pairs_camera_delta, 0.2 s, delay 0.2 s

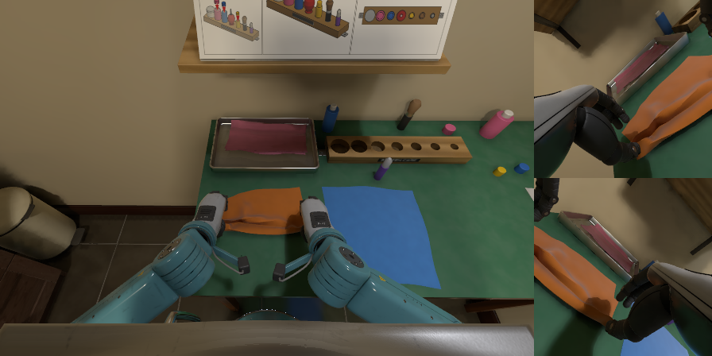R 91 105 584, 0 33 94, 1 -94 33, 33, tips 15 23 124, 21 71 125, 4 71 125. L -108 95 590, 0 33 94, -1 94 -33, 35, tips 15 -22 124, 21 -72 125, 4 -72 125. Base. Head 0 57. Camera 1360, 0 -54 -84

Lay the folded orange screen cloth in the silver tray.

R: position x=+0 y=-20 z=-12 rotation rx=-4.7 ry=-0.1 rz=+0.0 grip=+10 thumb thumb_x=+0 thumb_y=-4 thumb_z=+0 index index_x=+0 index_y=+4 index_z=+0 middle middle_x=+0 middle_y=+4 middle_z=+0 | L: position x=+0 y=-20 z=-12 rotation rx=-4.6 ry=+0.1 rz=+0.0 grip=+10 thumb thumb_x=+1 thumb_y=+5 thumb_z=+0 index index_x=+0 index_y=-5 index_z=+0 middle middle_x=+0 middle_y=-5 middle_z=+0 | base forward=+0 left=+0 turn_left=+0.0 | head pan=+0.1 tilt=+0.0
